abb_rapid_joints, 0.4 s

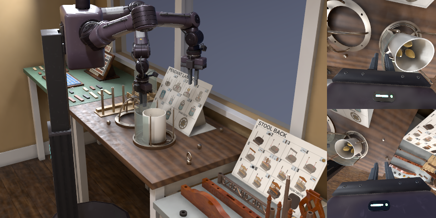R joints 128 52 -132 96 -77 21 86, 500 -334 367, 0 0 -100, 68 -73 0, 18. L joints 99 -6 -123 102 -56 1 35, 329 -58 175, 0 1 -100, 32 -95 0, 18. Torso joints 926. Base. Camera -182 -2046 990, 28 88 -38, 95 -30 0
T_ROB_R: MoveAbsJ [128.3,51.7,-131.7,96.5,-77.3,21.0,86.0], vmax, fine, tool0;
T_ROB_R: g_MoveTo 17.9;
T_ROB_L: MoveAbsJ [98.9,-6.2,-122.7,102.5,-55.7,1.5,35.4], vmax, fine, tool0;
T_ROB_L: g_MoveTo 17.7;
Set_torso [925.9];
Set_base [0.0,0.0,0.0];

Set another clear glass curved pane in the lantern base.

T_ROB_R: MoveAbsJ [128.2,51.5,-131.7,96.4,-77.3,21.0,86.1], vmax, fine, tool0;
T_ROB_L: MoveAbsJ [103.4,2.4,-120.4,107.0,-58.1,4.3,36.7], vmax, fine, tool0;
T_ROB_L: g_MoveTo 21.7;
Set_base [-0.1,-0.1,0.0];
